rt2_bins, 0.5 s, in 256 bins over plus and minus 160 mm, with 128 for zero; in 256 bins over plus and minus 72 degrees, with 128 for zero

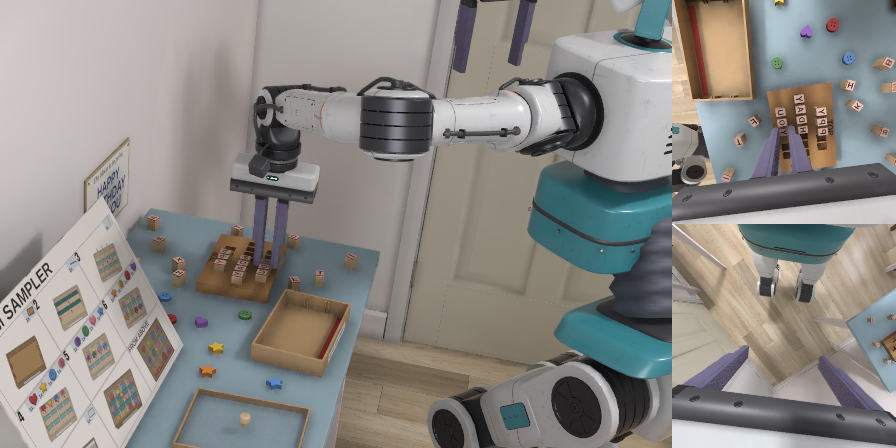R 372 20 294, 0 0 -100, 0 100 0, 128. L 299 515 37, 0 0 -100, 69 72 0, 16. Base. Camera -838 1317 817, 69 -57 -45, -58 -80 12

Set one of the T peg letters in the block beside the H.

0 128 128 128 128 128 128 0 128 128 134 128 128 128 194 128 128 128
